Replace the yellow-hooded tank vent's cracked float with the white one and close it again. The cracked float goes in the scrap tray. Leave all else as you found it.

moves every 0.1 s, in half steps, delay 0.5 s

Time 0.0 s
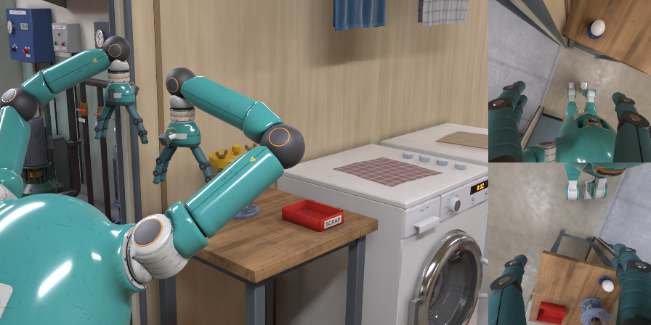C515 R464607601500600500411500546126t500425646i512574647m488574647e520576559 L416592660500600501589500454126t500575645i512426647m488426647e350569650

hold
R500496500e502502506 L500496500
R499486498e504506519 L499484498e500486497
R499472498e504500527 L499470498e499472496
R500460500502500499500e500488524 L499460498502500499500e499460491
R500450500e497482524 L499450498e502456489
R499448498e495478521 L499448498e506456488
R500456500e495472511 L500456500e504460492
R500462500e497466502 L500462500e501462494
R500460500e498462497 L500460500e501460494
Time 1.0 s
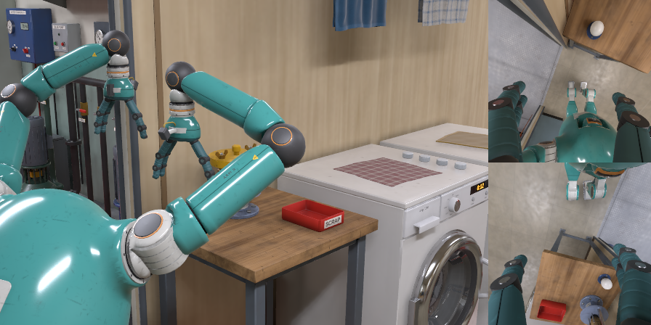C515 R464601600500600500411500546126t500425646i512574647m488574647e520575563 L415586659501600501589500454126t500575645i512426647m488426647e350564649

R499456498e495456493 L499454498e500454490
R499456498e495456493 L500456500e500456490
R500458500e495458493 L500458500e500458493
R500460500e497458492 L500460500e501458494
R500458500e497456492 L502458499e500456493
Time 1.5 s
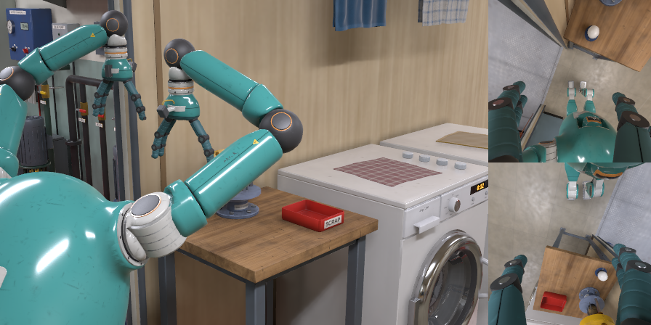C515 R464588600501600501411500546126t500425646i512574647m488574647e519567566 L415573659501600501589500454126t500575645i512426647m488426647e351552647

R500456500e494456492 L502456499e501456492
R501462502e496460491 L501462502e501460494
R502476503e499464488 L501476504e496466498
R502490503498500501500e500480493 L502492506e496480501
R502500503 L502504503498500501500
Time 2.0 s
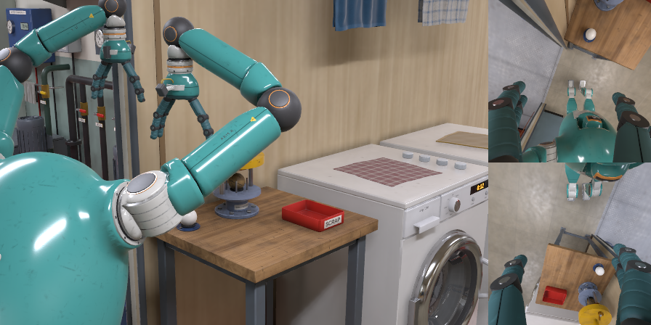C515 R464576600501600500411500546126t500425646i512574647m488574647e517555564 L415561659501600501589500454126t500575645i512426647m488426647e351540645

R501504502
L500496500
hold
hold
R511506505500502500500t500508500i500492500m500492500e505498487 L489498481t500492500i500509500m500509500
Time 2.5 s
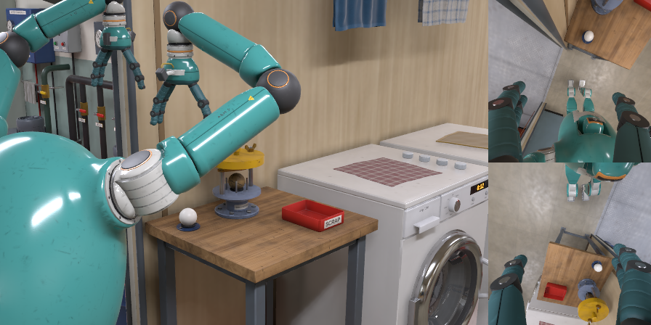C515 R464571601500600499411500546126t500425646i512574647m488574647e517548562 L415556660500600501589500454126t500575645i512426647m488426647e351533644

R524518510500504500500t500512500i500488500m500488500e511496473 L477498460t500488500i500512500m500512500
R535526512500506500500t500511500i500489500m500489500e515496463 L467498442t500489500i500511500m500511500
R542530515502506499500t500509499i500490499m500490499e515494458 L459496431t500491499i500511499m500511499
R547534516502508499500t500507500i500489500m500489500e515500463 L455498424t500493500i500511500m500511500
R549536517500508500500t500506500i500489500m500489500e518512470 L455498422t500494500i500511500m500511500
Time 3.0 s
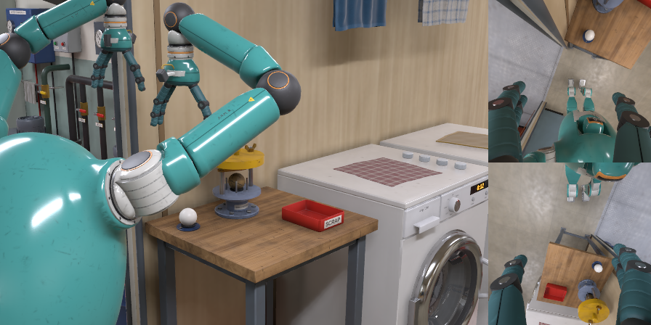C515 R465572601500600500411500546126t500427646i512572647m488572647e518548561 L415556658500600501589500454126t500574646i512428647m488428647e350533644

R550538519500508500500t500506500i500488500m500488500 L455498422t500494500i500512500m500512500
R550538519500508500500t500507500i500489500m500489500 L455500422t500493500i500512500m500512500
R551536518502508499500t500507500i500489500m500489500 L454498420t500492500i500512500m500512500
R550536519502508499500t500508500i500488500m500488500 L454498420t500492500i500512500m500512500e460492477
R549536517500508500500t500508500i500488500m500488500 L453498423t500491500i500512500m500512500e466496482
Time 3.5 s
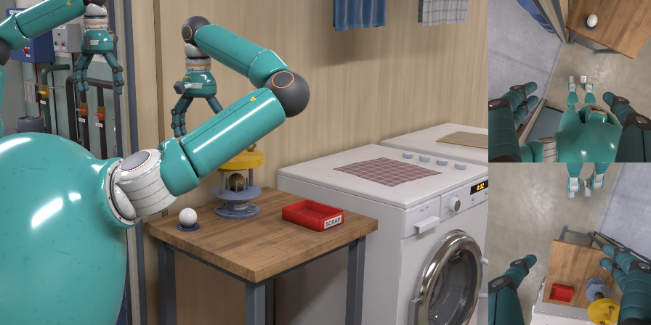C515 R476580605500600500414500552095t500442646i512554647m488554647e522548552 L404556640501600501589500454095t500558646i512447647m488447647e337531641

R549536517500508500500t500509500i500495500m500495500 L453500423t500491500i500505500m500505500e475502493
R546534517502508499500t500509500i500495500m500495500 L457500428t500491500i500505500m500505500e487504499
R542532515502506499500t500509500i500496500m500496500 L461500434t500490500e491502497
R532524512500504500500t500503500i500499500m500499500 L471498447t500498500i500503500m500503500e497502500
R523516508500504500500t500508499i500492499m500492499 L479498463t500488498i500512498m500512498e502502503
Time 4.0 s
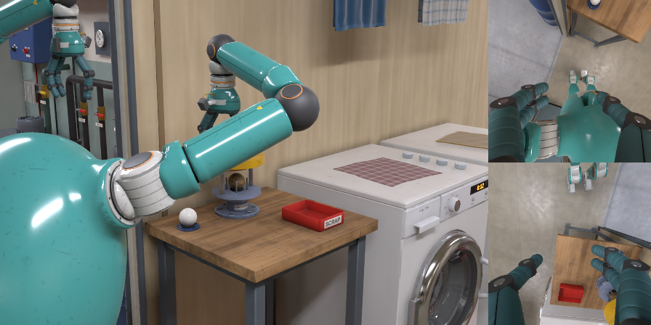C515 R490591610500600500419500558068t500452646i512537647m488537647e526555548 L391556618501600501589500454067t500547646i512464647m488464647e326530636

R513508505t500503500i500499500m500499500 L489500481t500495500i500501500m500501500e503502505
Rt500505500 Lt500487497i500508498m500508498
R500500500t500503500i500502500m500502500 Lt500500501i500495501m500495501
hold
Lt500504501
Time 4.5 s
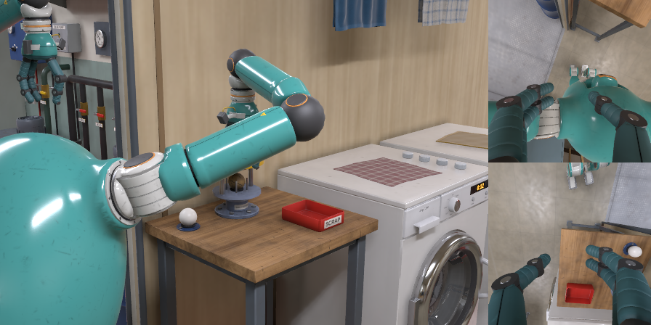C515 R500599613500600500422500562053t500462646i512532647m488532647e528558547 L382556602501600501589500454050t500537646i512470647m488470647e324531636

B504503499
Li500499500m500499500 B510508497
B518514495
B525519493
B531524491
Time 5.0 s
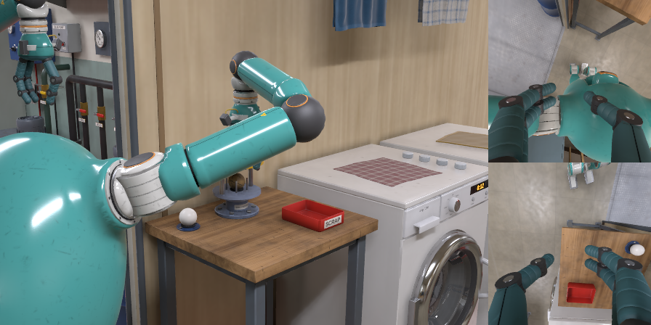C515 R501599614500600500422500563046t500468646i512531647m488531647e528558546 L381556602500600501589500454044t500531646i512470647m488470647e324531636

B537528489
B541531487
B544533487
B546535486
B546535486
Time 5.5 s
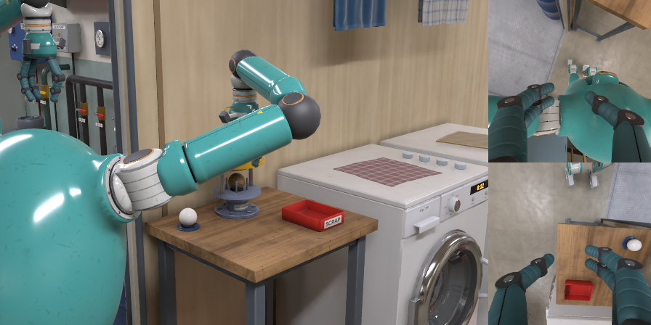C515 R500599624500600500423500564046t500468646i512531647m488531647e526558557 L380556615500600501588500452046t500532645i512469647m488469647e324531651

B546535486
B544533487
B541531488
B537528489
B533525490
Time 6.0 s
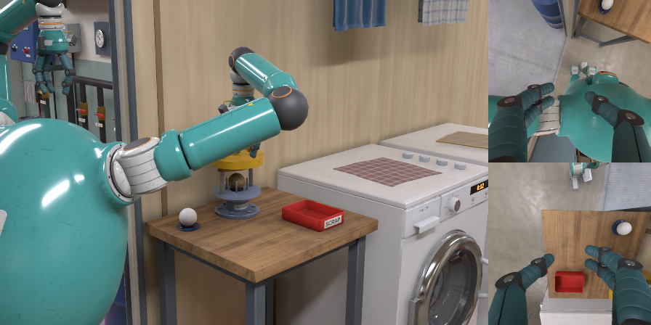C515 R499599649500600500427500568046t500468646i512531647m488531647e522558580 L379556645500600501585500448046t500532645i512469647m488469647e325531684

B527520492
B520515494
B512510496
hold
hold
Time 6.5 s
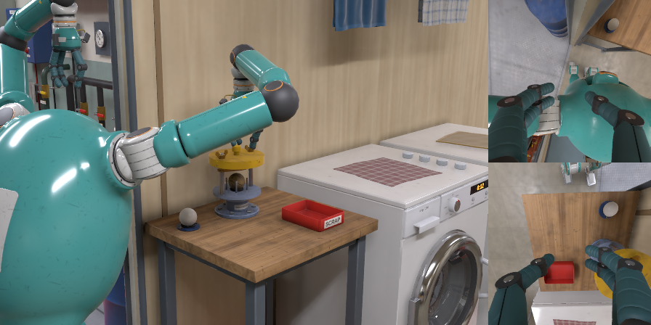C515 R500599671500600500430500571046t500468646i512531647m488531647e519558601 L380556673500600501583500444046t500532645i512469647m488469647e327531714

hold
hold
hold
hold
hold
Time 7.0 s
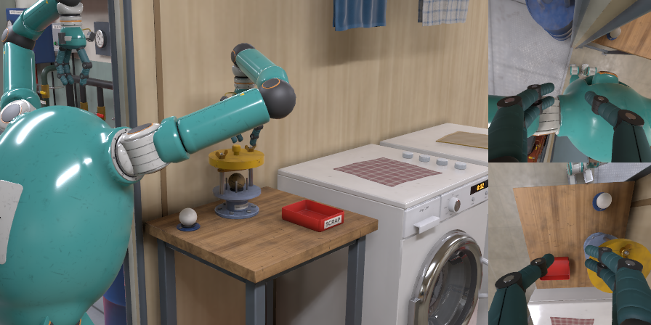C515 R500599677500600500431500572046t500468646i512531647m488531647e518558606 L380556680500600500582500443046t500532645i512469647m488469647e328531722

hold
E493499
E473497
E449494
E437492
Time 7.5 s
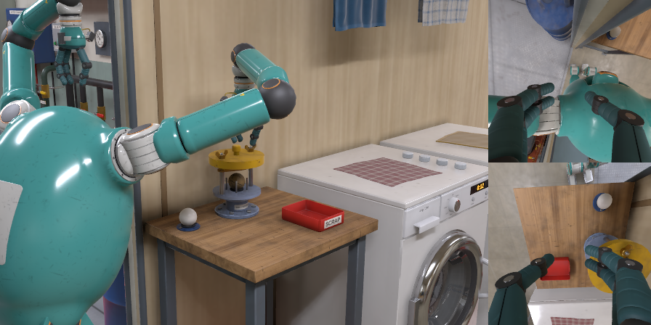C515 R500599677500600500431500572046t500468646i512531647m488531647e518558606 L380556680500600501582500443046t500532645i512469647m488469647e328531722

E447493
hold
hold
hold
hold
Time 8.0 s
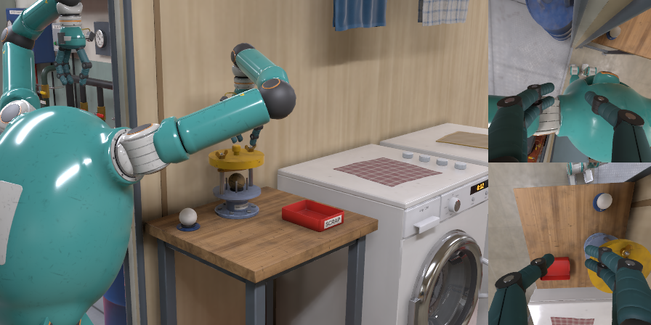C515 R500599677500600500431500572046t500468646i512531647m488531647e518558606 L380556680500600501582500443046t500532645i512469647m488469647e328531722

hold
hold
R498498503
R489492517
R481488535
R468490560
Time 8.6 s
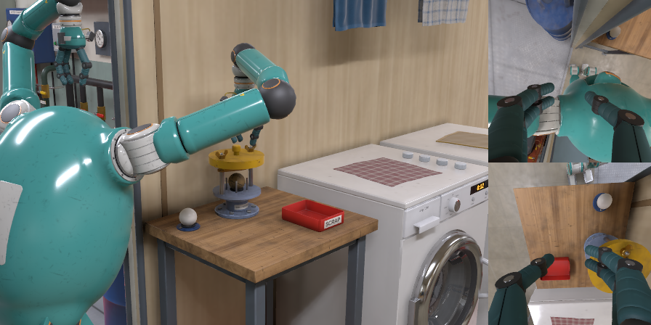C515 R500599677500600500431500572046t500468646i512531647m488531647e518558606 L380556680500600501582500443046t500532645i512469647m488469647e328531722

R456498579
R451508587
R452516585e468498581
R455528576
R464536562502498501500
R478538538
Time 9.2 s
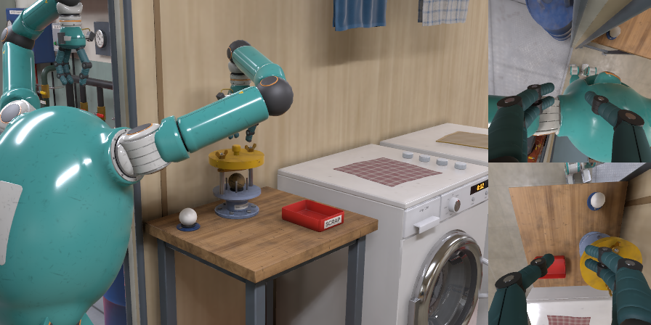C515 R495597686500600500431500572046t500468646i512531647m488531647e515557620 L380556680500600501582500443046t500532645i512469647m488469647e328531722

R491530518
hold
R500504500
hold
hold
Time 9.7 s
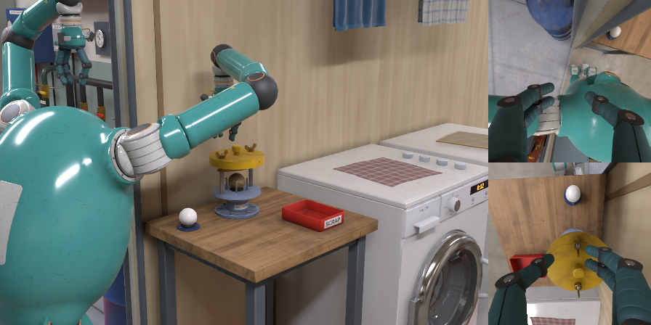C515 R483604706500600499430500572046t500468646i512531647m488531647e508560638 L380556680500600501582500443046t500532645i512469647m488469647e328531722

hold
R491516506500504500500
R484532511
R488538511500502500500
R500532507
R505524508
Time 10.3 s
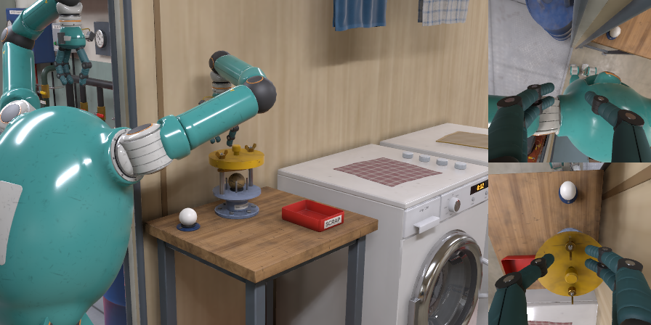C515 R482607707500600500430500572046t500468646i512531647m488531647e509561638 L380556680500600501582500443046t500532645i512469647m488469647e328531722

R506514513502500501500
R507506523505500503500
R503498533507500507500e494500510
R488494535511500509500
R470494529514500511500
